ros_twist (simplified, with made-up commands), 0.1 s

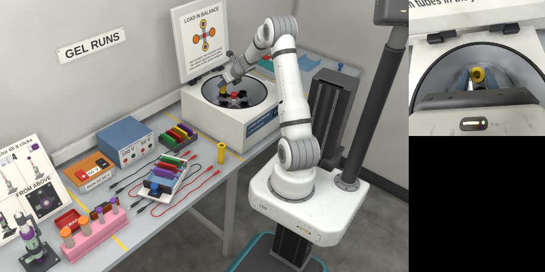R -302 -560 191, -10 -63 -77, -99 15 1, 35. Base. Camera 961 316 1117, -61 -48 -63, -62 78 0

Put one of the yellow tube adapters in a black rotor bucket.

twist: {linear: {x: 0.005, y: 0.004, z: -0.079}, angular: {x: 0.00, y: 0.00, z: 0.00}}
gripper: {position: 0.032}
cmd_vel: {linear: {x: 0.000, y: 0.000}, angular: {z: 0.00}}
